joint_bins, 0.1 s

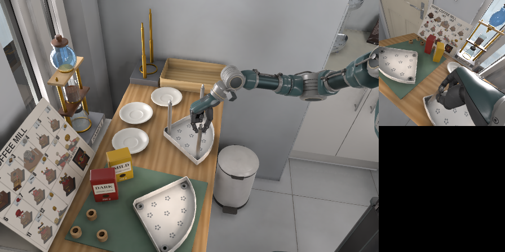R joints 15 40 -11 97 51 -64 12, 557 -253 168, -3 26 -96, 100 9 0, 3, tips 14 34 124, 16 59 125, 7 44 67, -9 40 59, -21 40 53. Torso joints 894. Base. Camera 603 607 993, 0 -73 -69, -100 -4 5

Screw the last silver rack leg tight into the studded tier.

125 115 129 138 88 112 170 0 128 128 128 128 128 128 128 128 127 128 128 128 128 128 128 128 128 128 128
